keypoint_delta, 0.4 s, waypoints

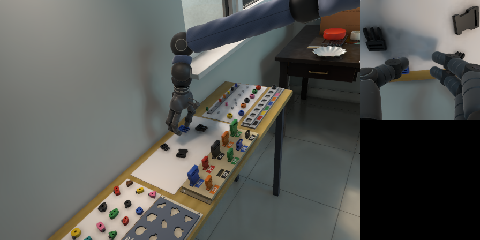R -90 628 953, -15 99 8, -69 -4 -73, 39, tips 0 -32 176, 15 30 178, -15 30 178. Base. Camera 691, -8 53 85, 99 16 0

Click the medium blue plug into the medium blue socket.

R478523575519502483518504498t500500500i500500500m500500500 B500500500
